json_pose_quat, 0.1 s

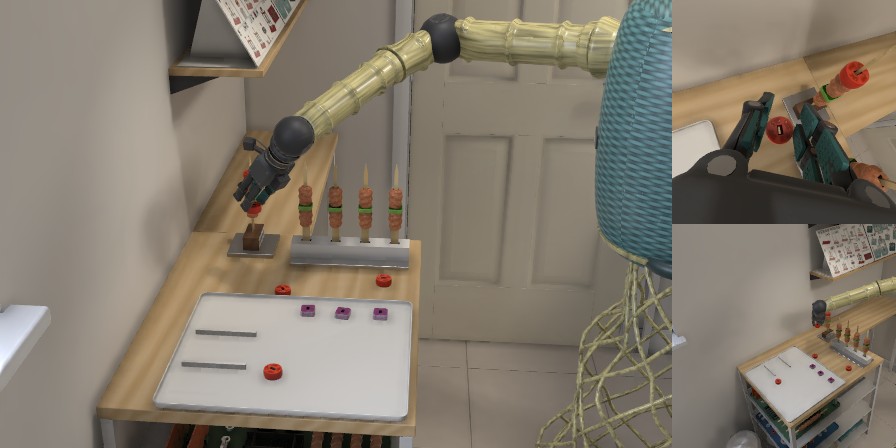R 946 -80 197, 55 -30 -78, -49 -87 -1, 37. Base. Camera 287 1757 1049, 22 -88 -43, -97 -24 0
{"arm": {"position": [0.946, -0.080, 0.197], "rotation": [0.079, 0.914, -0.239, 0.319], "gripper": 0.037}, "base": [0.000, 0.000, 0.000]}

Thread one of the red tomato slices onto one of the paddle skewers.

{"arm": {"position": [0.911, -0.099, 0.235], "rotation": [0.072, 0.921, -0.216, 0.317], "gripper": 0.027}}
